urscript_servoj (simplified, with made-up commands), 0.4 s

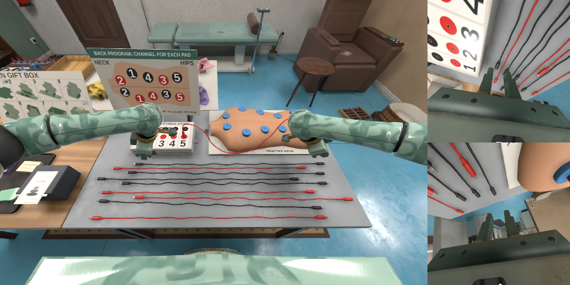R joints 77 48 -99 94 93 -129 16, 468 -414 102, 2 -70 -71, 99 -8 10, 24. L joints 76 40 -94 99 100 -117 19, 462 264 91, 4 37 -93, -99 -11 -8, 24. Torso joints 365. Base. Head 0 53. Camera 132 0 594, 61 0 -80, 0 -100 0
right: servoj([1.3395, 0.8328, -1.7313, 1.6380, 1.6238, -2.2565, 0.2772])
right: rq_move(198)
left: servoj([1.3345, 0.6973, -1.6325, 1.7364, 1.7437, -2.0467, 0.3372])
left: rq_move(199)
set_torso([0.365])
set_base([0.000, 0.000, 0.0000])
set_head([0.0006, 0.9186])

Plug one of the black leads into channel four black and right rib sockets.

right: servoj([1.2758, 0.6959, -1.8226, 1.4930, 1.5963, -2.3503, 0.2786])
left: servoj([1.2950, 0.5876, -1.7067, 1.5857, 1.7299, -2.1179, 0.2674])
set_base([0.000, 0.000, -0.0001])
